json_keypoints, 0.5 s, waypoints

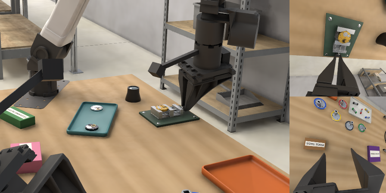R 313 -312 113, 58 18 -79, 76 -47 44, 75. L 399 250 22, -1 20 -98, -60 78 16, 9. Camera 450 -722 397, -14 93 -35, 99 16 4
{"right": {"points": [243.1, -334.4, 208.3, 276.6, -289.9, 91.9, 348.8, -334.9, 134.1]}, "left": {"points": [400.1, 226.2, 139.9, 390.3, 261.3, 24.7, 407.9, 238.3, 19.9]}}

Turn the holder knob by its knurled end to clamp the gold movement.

{"right": {"points": [243.2, -334.3, 208.3, 276.6, -289.7, 91.9, 348.8, -334.7, 134.2]}, "left": {"points": [366.6, 272.4, 137.1, 388.4, 263.8, 18.5, 405.3, 241.9, 26.7]}}
